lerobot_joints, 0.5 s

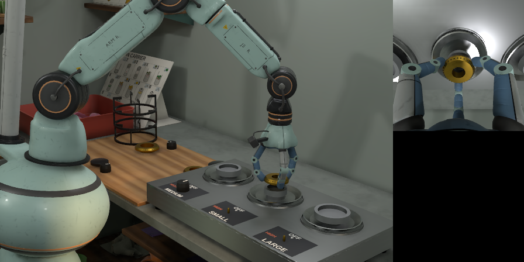R joints 42 36 92 7 46 -106, 388 -364 128, -1 0 -100, 50 86 0, 57, tips 0 -37 146, 32 18 146, -31 18 145. Torso joints 276. Base. Camera -638 -1339 673, 59 75 -29, 79 -61 1
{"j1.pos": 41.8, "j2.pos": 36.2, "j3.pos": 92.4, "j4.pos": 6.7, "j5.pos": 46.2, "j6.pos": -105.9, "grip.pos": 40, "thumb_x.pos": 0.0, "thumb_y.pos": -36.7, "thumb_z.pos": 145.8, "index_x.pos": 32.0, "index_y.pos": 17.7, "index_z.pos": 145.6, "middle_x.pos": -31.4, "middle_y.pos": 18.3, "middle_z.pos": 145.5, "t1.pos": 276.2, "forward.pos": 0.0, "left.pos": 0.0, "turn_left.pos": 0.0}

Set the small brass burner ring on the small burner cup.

{"j1.pos": 41.5, "j2.pos": 36.5, "j3.pos": 92.6, "j4.pos": 6.6, "j5.pos": 45.5, "j6.pos": -105.7, "grip.pos": 30, "thumb_x.pos": 0.0, "thumb_y.pos": -16.3, "thumb_z.pos": 139.3, "index_x.pos": 5.7, "index_y.pos": 2.7, "index_z.pos": 134.3, "middle_x.pos": -5.7, "middle_y.pos": 3.8, "middle_z.pos": 134.5, "t1.pos": 276.2, "forward.pos": 0.0, "left.pos": 0.0, "turn_left.pos": 0.0}
